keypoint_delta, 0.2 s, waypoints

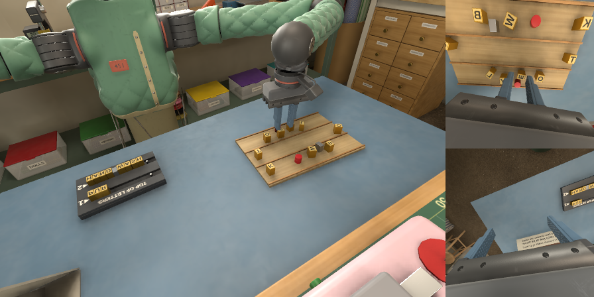R -590 168 295, 0 100 0, 93 0 36, 110. L 135 385 521, 0 100 1, -97 1 -23, 26. Camera 442, -6 66 75, 100 8 0

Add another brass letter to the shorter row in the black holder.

R500500500500500499500500499 L499500499
